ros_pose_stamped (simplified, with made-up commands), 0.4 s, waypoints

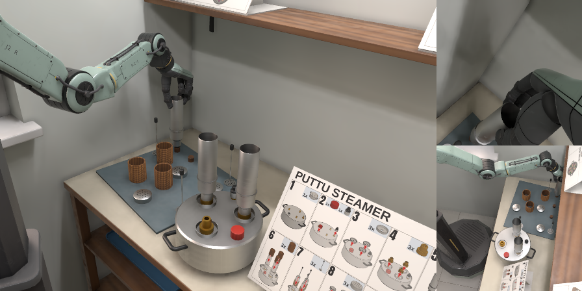R 579 -569 218, 0 0 -100, 51 -86 0, 41, tips 20 26 148, 31 86 150, 8 86 150, -13 49 72. Base. Camera -641 -213 752, 80 -35 -49, -38 -92 3
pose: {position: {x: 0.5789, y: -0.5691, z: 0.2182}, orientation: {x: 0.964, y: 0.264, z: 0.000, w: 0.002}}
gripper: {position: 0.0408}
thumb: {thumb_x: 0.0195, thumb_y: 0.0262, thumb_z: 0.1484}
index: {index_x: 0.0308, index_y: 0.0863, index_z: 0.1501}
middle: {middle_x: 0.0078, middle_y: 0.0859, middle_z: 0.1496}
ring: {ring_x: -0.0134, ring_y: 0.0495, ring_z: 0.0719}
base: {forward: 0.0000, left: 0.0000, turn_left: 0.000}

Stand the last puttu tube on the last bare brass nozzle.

pose: {position: {x: 0.5196, y: -0.5556, z: 0.2682}, orientation: {x: 0.979, y: 0.202, z: 0.001, w: 0.004}}
gripper: {position: 0.0266}
thumb: {thumb_x: 0.0214, thumb_y: 0.0475, thumb_z: 0.1434}
index: {index_x: 0.0297, index_y: 0.0747, index_z: 0.1475}
middle: {middle_x: 0.0079, middle_y: 0.0754, middle_z: 0.1460}
ring: {ring_x: -0.0134, ring_y: 0.0509, ring_z: 0.0679}
base: {forward: 0.0000, left: 0.0001, turn_left: -0.001}
